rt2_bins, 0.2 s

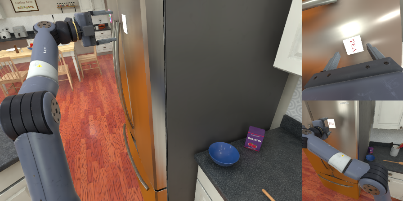R 599 154 599, 81 -58 0, 0 0 100, 86. Camera -21 -292 696, 78 37 -50, 40 -91 -6

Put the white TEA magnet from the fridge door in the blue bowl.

0 132 126 129 128 128 128 56
